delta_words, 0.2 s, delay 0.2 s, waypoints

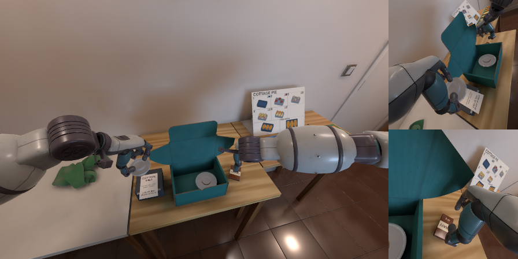R 216 596 469, 0 100 0, 34 0 94, 29, tips 24 24 133, 24 92 135, 9 55 93. L -210 453 347, 1 100 0, -49 1 -87, 22, tips 24 -29 134, 26 -86 135, 8 -56 79. Base. Head -7 39. Camera 681, 0 63 78, 100 0 0

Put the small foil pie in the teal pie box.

R away 1 ccw 1 open 1t500500500i500499500m500499499 L right 94 down 25 near 13 ccw 3 close 15t501490497i502510496m500501500 B500500500
